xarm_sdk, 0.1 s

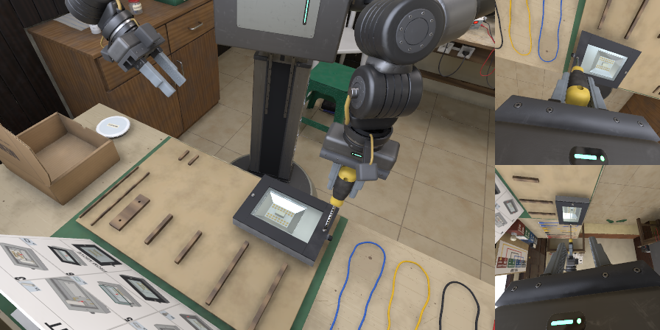R 463 -138 307, 7 72 -70, -99 -4 -14, 44. L 549 238 216, 0 0 -100, -18 -98 0, 32. Base. Camera 938 155 651, -65 -18 -74, -29 96 3
right.set_servo_cartesian([463.2, -137.6, 307.1, -168.5, 44.8, -79.5])
right.set_gripper_position(338)
left.set_servo_cartesian([549.2, 238.2, 216.2, 179.9, 0.0, -10.5])
left.set_gripper_position(244)
base.move(0.0, 0.0, 0.0)

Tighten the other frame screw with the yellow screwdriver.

right.set_servo_cartesian([462.8, -137.6, 306.9, -168.5, 44.8, -79.5])
left.set_servo_cartesian([548.5, 237.6, 216.0, 180.0, 0.0, 20.0])
left.set_gripper_position(3)
base.move(0.1, 0.0, 0.0)
